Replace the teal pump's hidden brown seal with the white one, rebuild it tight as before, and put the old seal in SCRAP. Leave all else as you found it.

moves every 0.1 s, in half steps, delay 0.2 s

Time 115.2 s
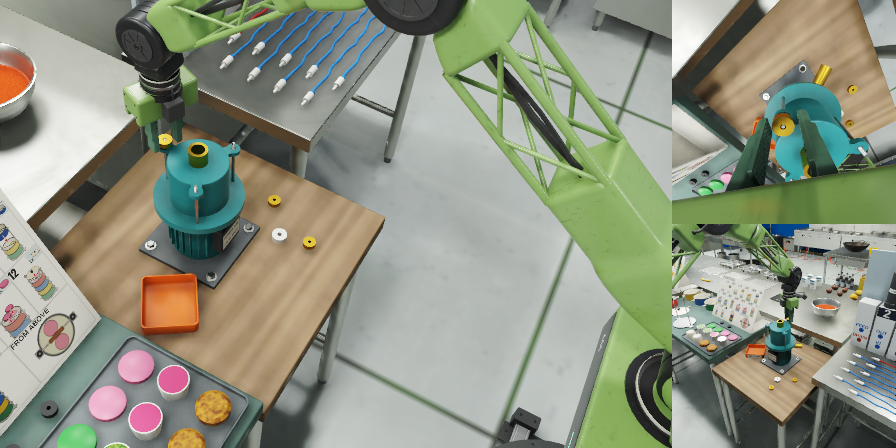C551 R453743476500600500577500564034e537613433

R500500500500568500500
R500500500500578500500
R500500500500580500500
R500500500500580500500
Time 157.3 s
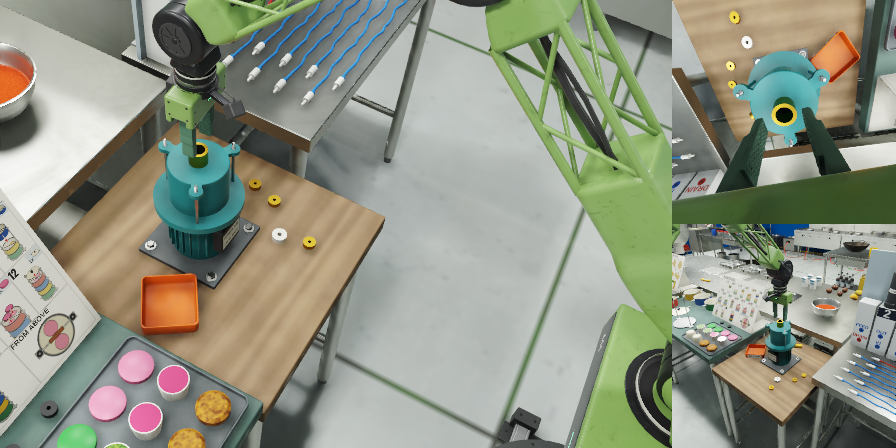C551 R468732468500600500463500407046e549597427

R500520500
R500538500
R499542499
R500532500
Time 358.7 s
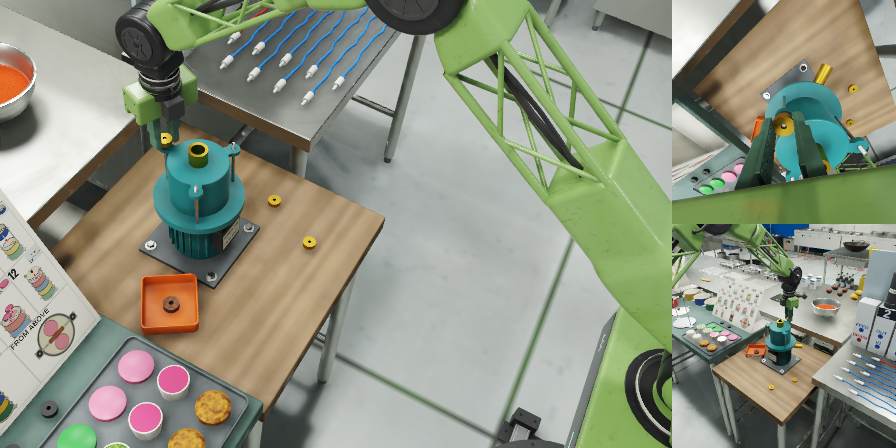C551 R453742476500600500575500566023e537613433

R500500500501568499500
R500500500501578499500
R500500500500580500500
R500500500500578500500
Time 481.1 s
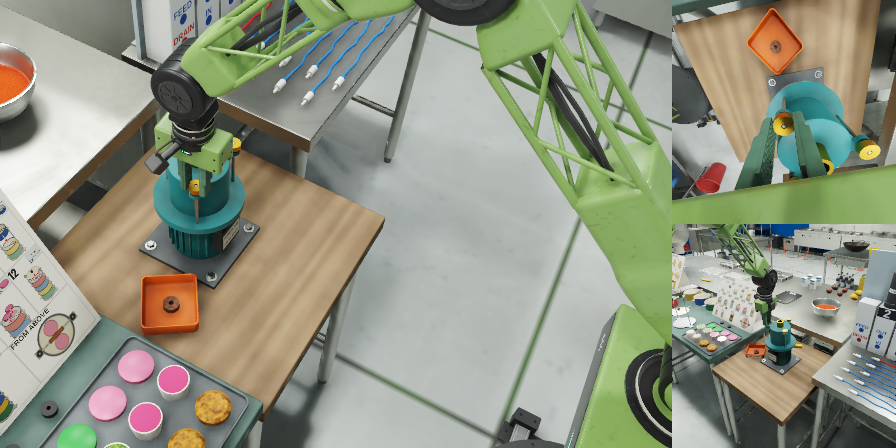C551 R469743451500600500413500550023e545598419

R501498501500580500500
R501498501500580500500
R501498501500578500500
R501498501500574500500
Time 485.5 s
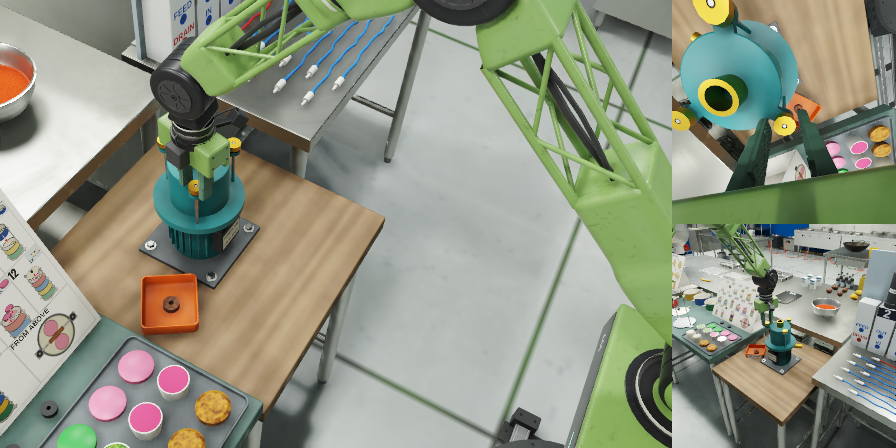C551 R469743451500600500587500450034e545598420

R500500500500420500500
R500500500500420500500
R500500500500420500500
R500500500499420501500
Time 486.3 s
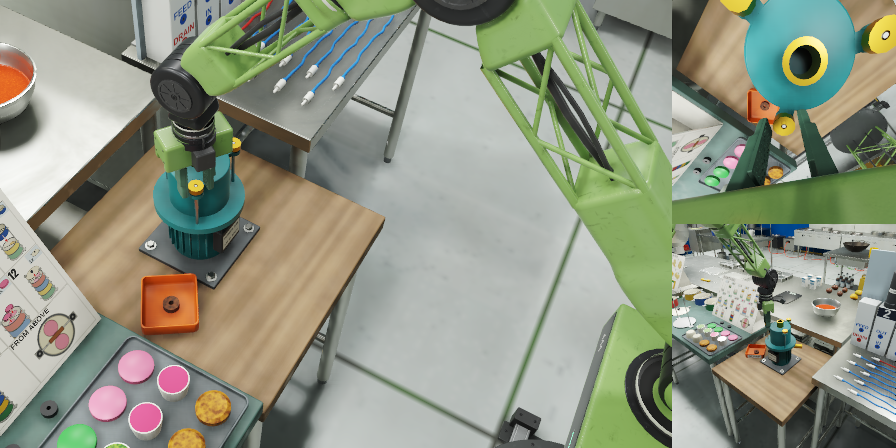C551 R469743451500600500577500564034e545598420

hold
R500500500500502500466
hold
hold
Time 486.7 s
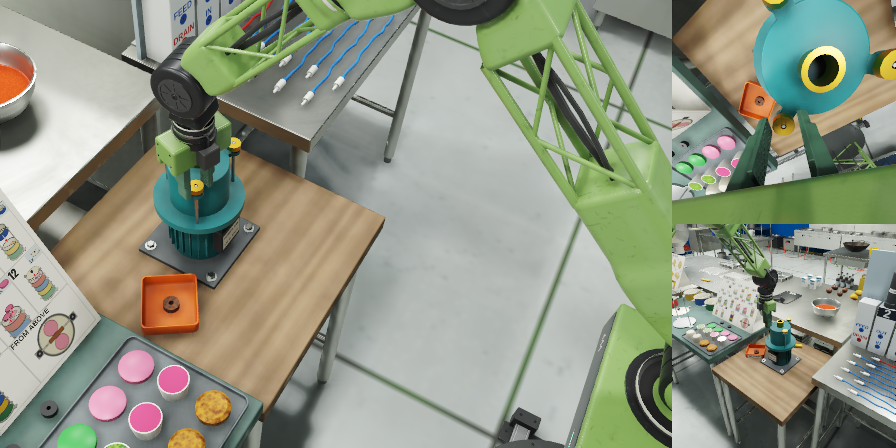C551 R469743451500600500571500571034e545598420

hold
hold
hold
R500500500500512500500
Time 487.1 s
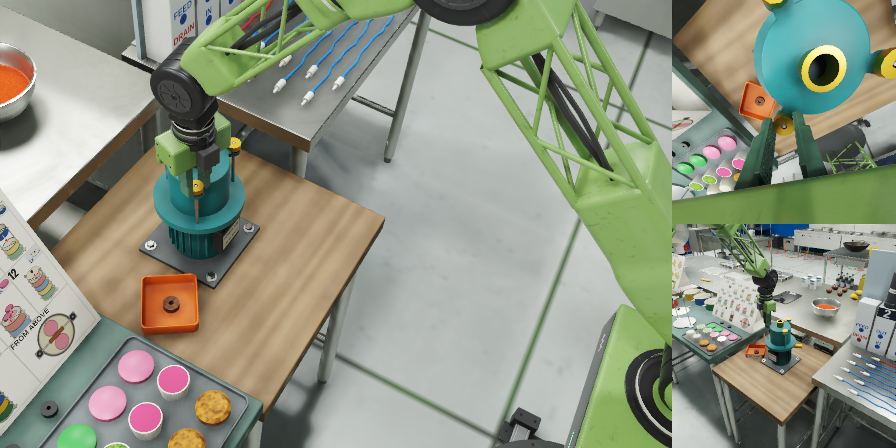C551 R469743451500600500571500570023e545598420

R500500500500544500500
R500500500500570500500
R500500500500578500500
R500500500501580499500
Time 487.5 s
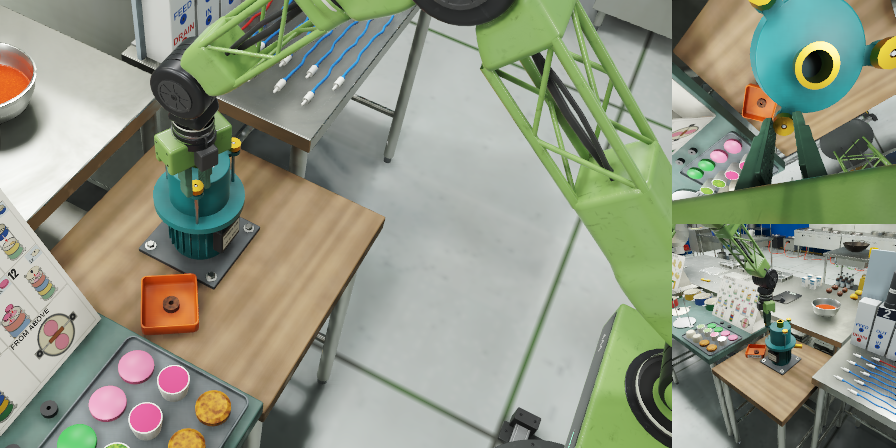C551 R469743451500600500585500553023e545598420

R500500500501580499500
R500500500500580500500
R500500500500580500500
R500498500500580500500
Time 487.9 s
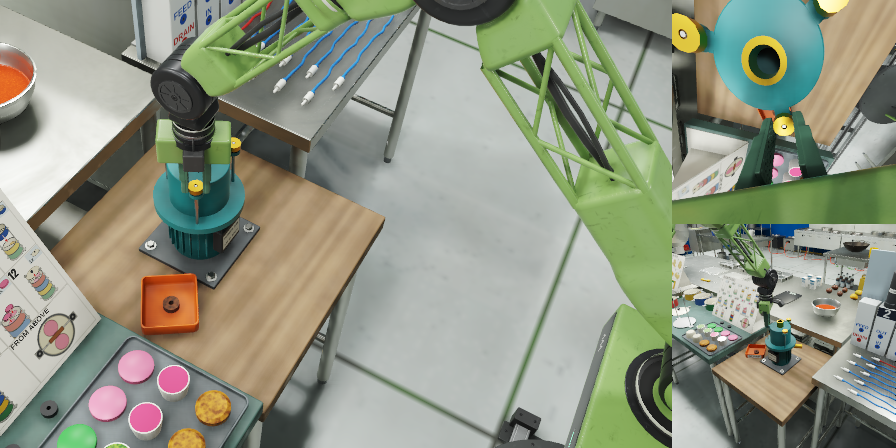C551 R469743451500600500600500495023e545598420

R500498500500580500500
R500498500500580500500
R500498500500580500500
R500498500500580500500
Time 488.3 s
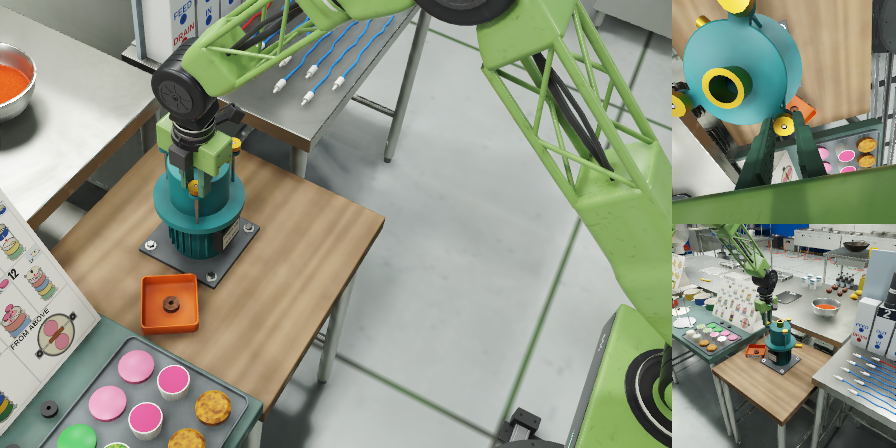C551 R469743451500600500579500438023e545598420

R500498500500578500500
R500498500500578500500
R500498500500580500500
R500498500499580499500
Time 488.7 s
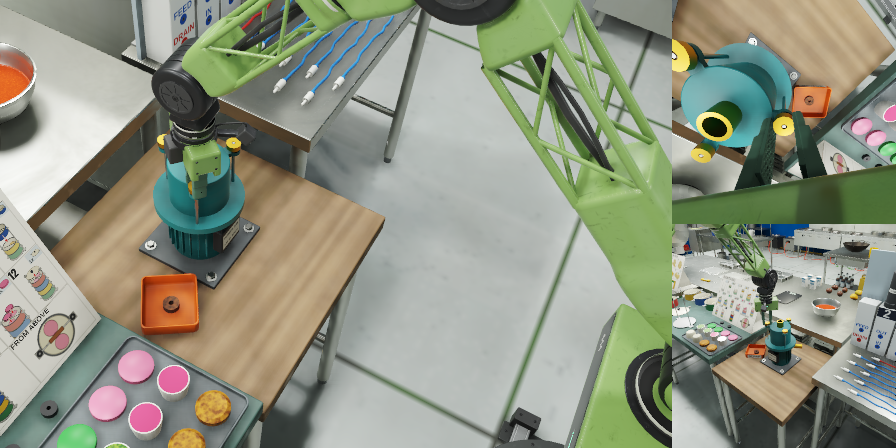C551 R469743451499600500529500404023e545598419

R500498500499580499500
R499498501500580500500
R499498501500580500500
R499498501500580500500
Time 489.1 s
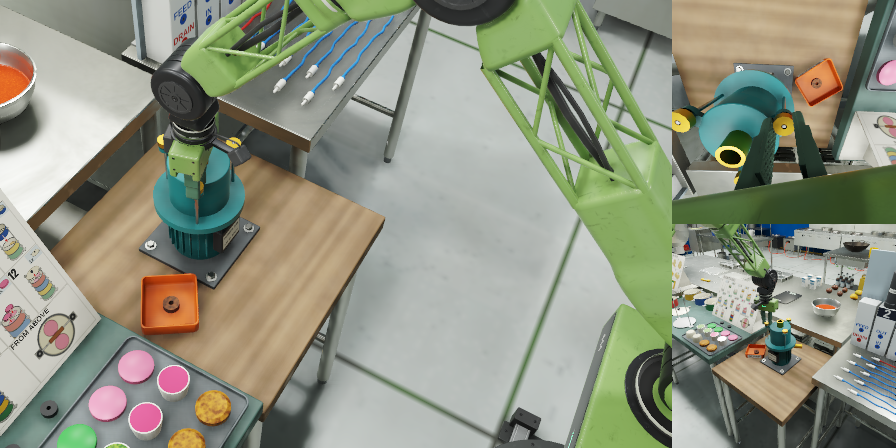C551 R469743451500600500469500405023e545598419

R499498501500580500500
R499498501500580500500
R499498501500580500500
R499498501500580500500
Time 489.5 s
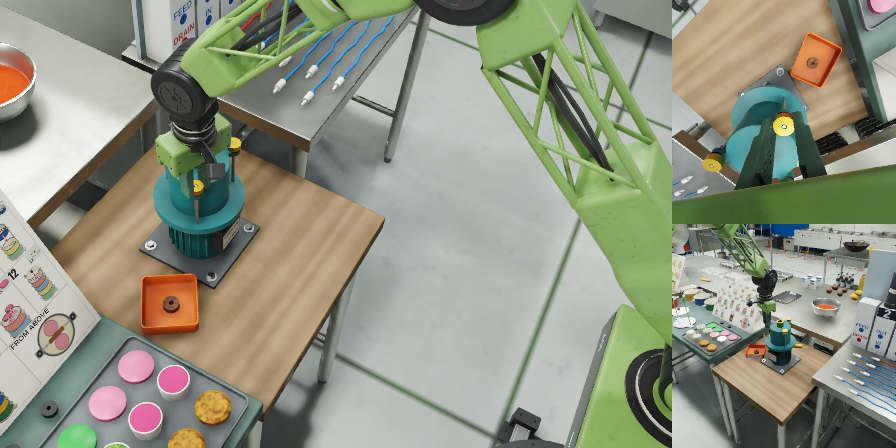C551 R469743451500600500420500440023e545598419

R500498503500580500500
R500498503500580500500
R500498503500580500500
R501498501500580500500
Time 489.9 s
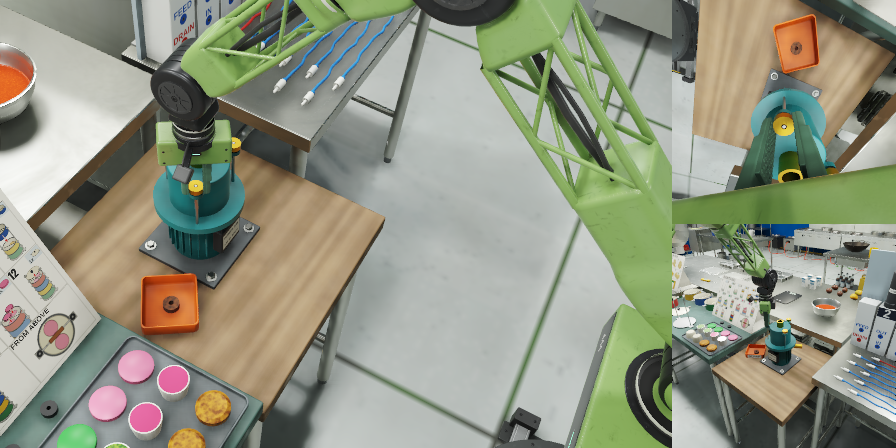C551 R469743451500600500400500497023e545598419

R501498501500580500500
R501498501500570500500
R501498501500540500500
hold
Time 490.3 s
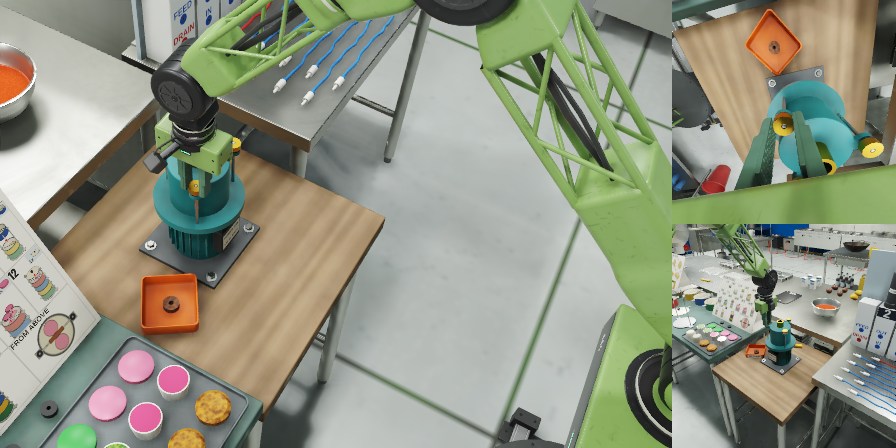C551 R469743451500600500415500553023e545598420

hold
R500498500500504500511
hold
hold
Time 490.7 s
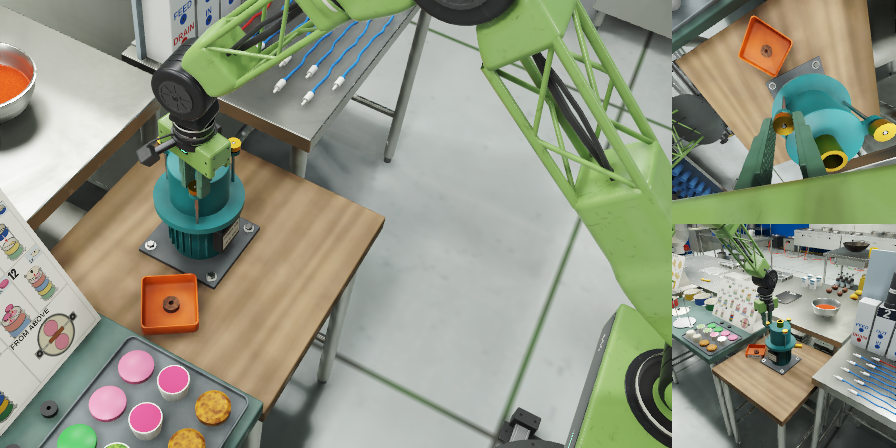C551 R469743451499600500421500561023e545598420

hold
R500498500
R500478500500492500500
R501448499500482500540
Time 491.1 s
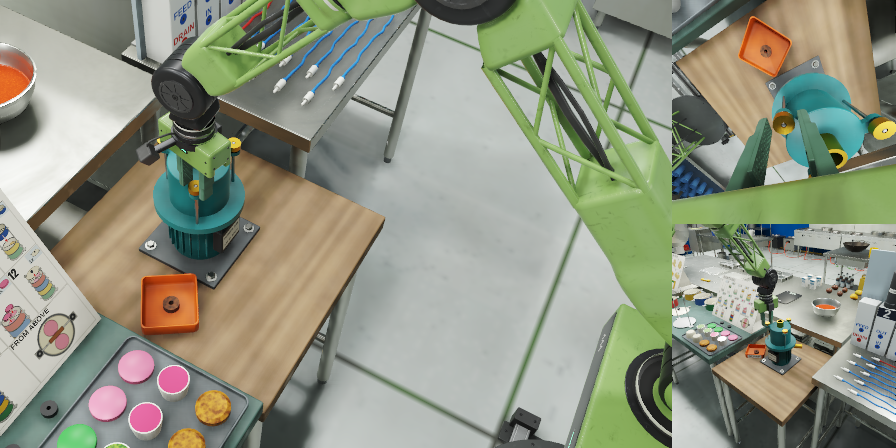C551 R469742451499600500421500562035e545598419

R512424495500474500540
R526414487500470500540
R544418477500470500540
R558424469500470500536
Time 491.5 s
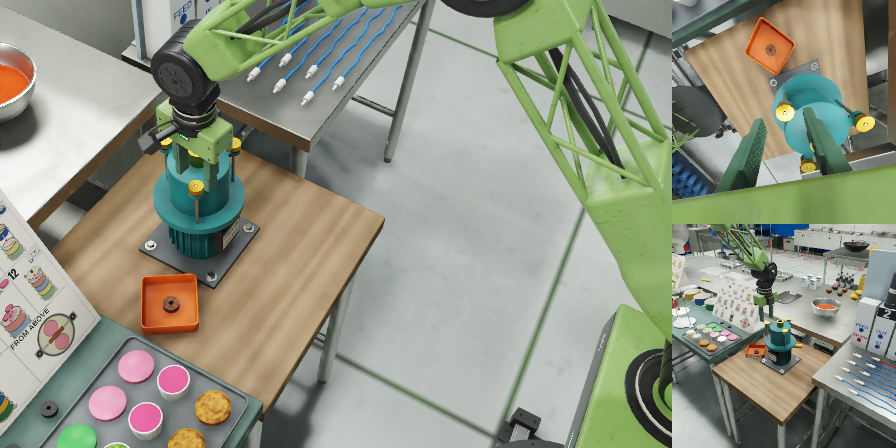C551 R471730450499600500413499549062e553589416

R564436467501470499500
R564446467500470497500
R551462473499470499500
R538476482499470499500
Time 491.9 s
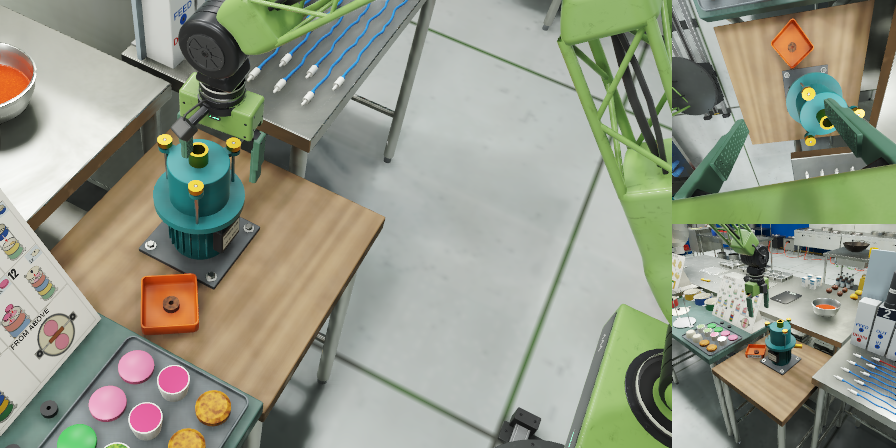C551 R483714444499600501404499528104e568576409

R523486490499478499500
R512492492500486500500
R507498496500492500500
hold
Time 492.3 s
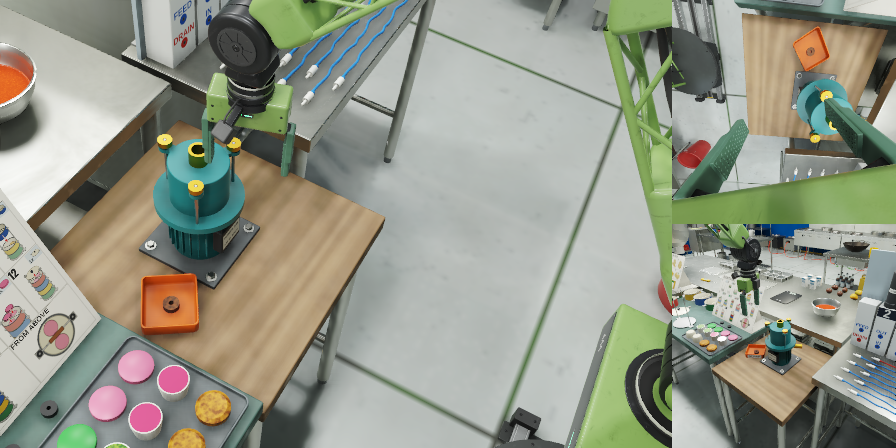C551 R491709440500600500400500509104e574572406

R500500500
hold
hold
hold
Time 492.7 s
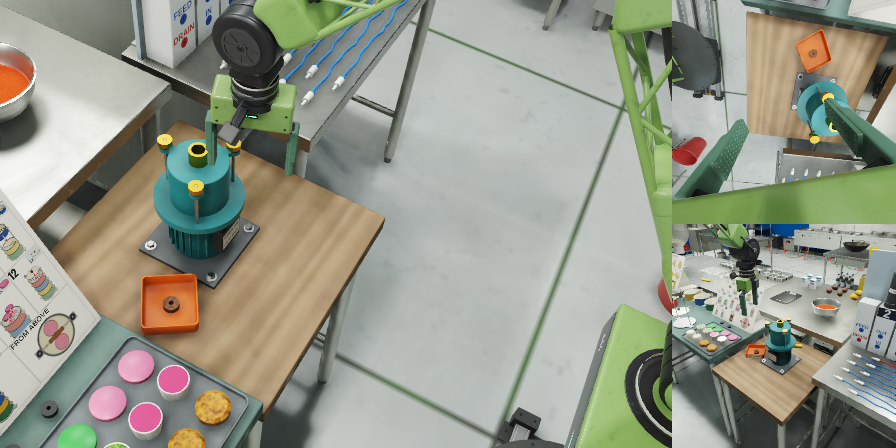C551 R491709440500600500400500507104e574572406

hold
hold
hold
hold
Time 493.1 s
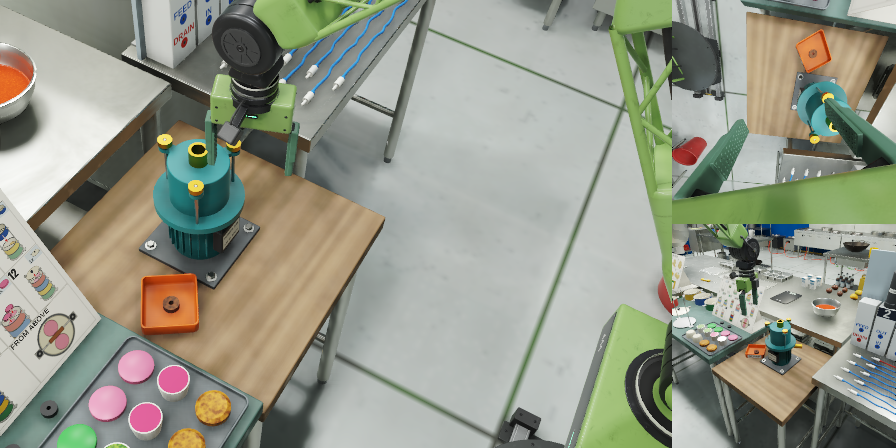C551 R491709440500600500400500507104e574572406

hold
hold
hold
hold
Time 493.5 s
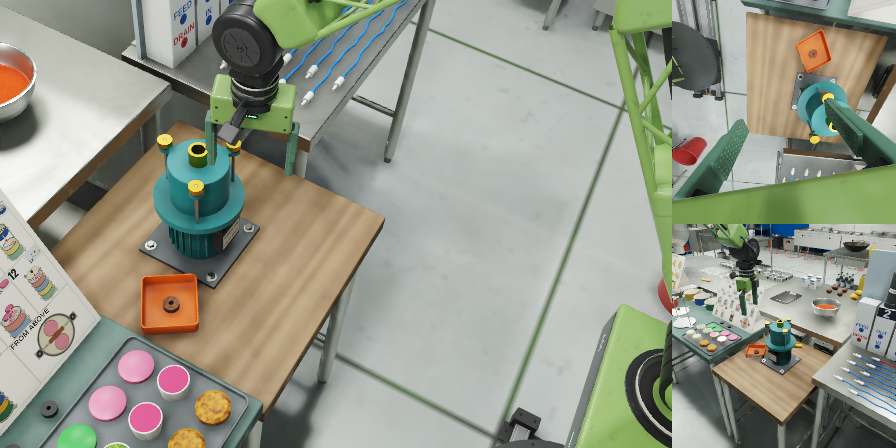C551 R491709440500600500400500507104e574572406

done
